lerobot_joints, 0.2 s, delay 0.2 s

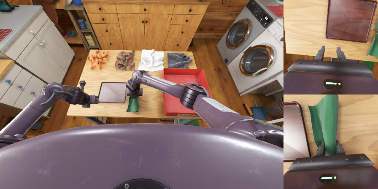R joints 49 2 -78 61 -64 -47 131, 471 51 16, 18 0 -98, 0 -100 0, 33. L joints -12 57 -6 117 -70 -42 102, 382 320 103, 26 0 -97, 0 -100 0, 39. Torso joints 845. Base. Head 0 63. Camera 118 3 736, 45 0 -89, 0 -100 0
{"right_j1.pos": 48.7, "right_j2.pos": 2.4, "right_j3.pos": -77.5, "right_j4.pos": 60.8, "right_j5.pos": -64.4, "right_j6.pos": -47.3, "right_j7.pos": 131.0, "right_grip.pos": 30, "left_j1.pos": -12.0, "left_j2.pos": 56.8, "left_j3.pos": -5.8, "left_j4.pos": 116.8, "left_j5.pos": -69.8, "left_j6.pos": -42.4, "left_j7.pos": 102.1, "left_grip.pos": 36, "t1.pos": 845.3, "forward.pos": 0.0, "left.pos": 0.0, "turn_left.pos": 0.0, "pan.pos": 0.0, "tilt.pos": 63.0}

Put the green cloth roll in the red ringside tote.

{"right_j1.pos": 48.6, "right_j2.pos": 2.7, "right_j3.pos": -77.4, "right_j4.pos": 61.1, "right_j5.pos": -64.2, "right_j6.pos": -47.1, "right_j7.pos": 130.9, "right_grip.pos": 26, "left_j1.pos": -12.0, "left_j2.pos": 56.8, "left_j3.pos": -5.8, "left_j4.pos": 116.8, "left_j5.pos": -69.8, "left_j6.pos": -42.5, "left_j7.pos": 102.1, "left_grip.pos": 36, "t1.pos": 845.3, "forward.pos": 0.0, "left.pos": -0.1, "turn_left.pos": 0.0, "pan.pos": 0.0, "tilt.pos": 63.0}
